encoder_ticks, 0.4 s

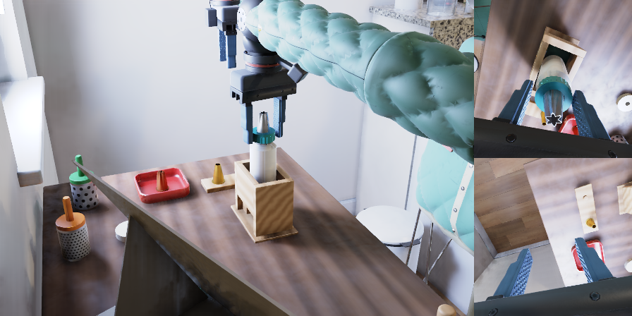R joints 116 55 -84 115 116 -107 63, 614 -252 262, 0 0 -100, -3 100 0, 58. L joints 117 34 -92 115 115 -92 4, 613 26 189, 0 0 -100, 97 23 0, 53. Torso joints 465. Camera 859 832 538, -21 -88 -43, -97 25 -2
3372,2673,1089,3357,3367,828,2770,58,3378,2434,999,3353,3356,998,2097,53,465

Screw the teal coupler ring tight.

3373,2673,1089,3357,3367,828,2770,58,3448,2428,918,3351,3394,1052,2651,53,465
